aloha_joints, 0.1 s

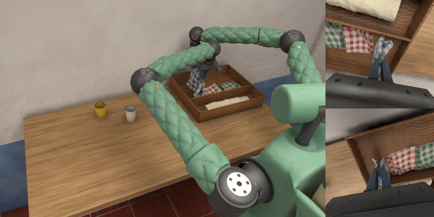R joints 114 31 -118 77 -65 83 46, 924 -209 185, -5 1 -100, -12 -99 0, 10. L joints 104 9 -96 86 90 -82 71, 813 -198 183, 24 -2 -97, 12 99 0, 8. Torso joints 538. Base. Camera -225 696 1019, 67 -40 -63, -49 -87 4
[1.808, 0.149, -1.676, 1.499, 1.569, -1.436, 1.237, 0.07, 1.992, 0.544, -2.058, 1.346, -1.126, 1.440, 0.801, 0.09, 0.538, 0.000, 0.000, 0.000]

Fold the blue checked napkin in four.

[1.833, 0.179, -1.666, 1.511, 1.585, -1.457, 1.215, 0.04, 2.008, 0.514, -2.043, 1.325, -1.116, 1.458, 0.813, 0.05, 0.538, 0.000, 0.000, 0.000]
